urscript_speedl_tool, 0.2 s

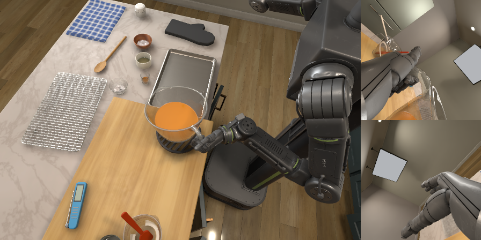R 45 296 771, -48 -17 -86, -88 13 47, 81, tips 13 -10 103, 18 89 104, 3 90 105, -11 90 102, -24 88 86. L 60 622 296, -94 -15 29, 31 -5 95, 0, tips 46 -84 65, 17 -30 52, 4 -35 44, -11 -37 46, -25 -37 42. Camera 881, 5 87 49, 100 -6 0

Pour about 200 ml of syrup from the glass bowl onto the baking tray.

speedl(in_tool([0.000, 0.000, -0.002, 0.00, 0.00, 0.00]), a=5) # right
rq_move(0) # right
set_thumb([0.000, 0.000, 0.000]) # right
set_index([0.000, 0.000, 0.000]) # right
set_middle([0.000, 0.000, 0.000]) # right
set_ring([0.000, 0.000, 0.000]) # right
set_little([0.000, 0.000, 0.000]) # right
speedl(in_tool([-0.034, 0.156, 0.114, -0.66, -0.14, -0.04]), a=5) # left
rq_move(255) # left
set_thumb([0.000, 0.000, 0.000]) # left
set_index([0.000, 0.000, 0.000]) # left
set_middle([0.000, 0.000, 0.000]) # left
set_ring([0.000, 0.000, 0.000]) # left
set_little([0.000, 0.000, 0.000]) # left
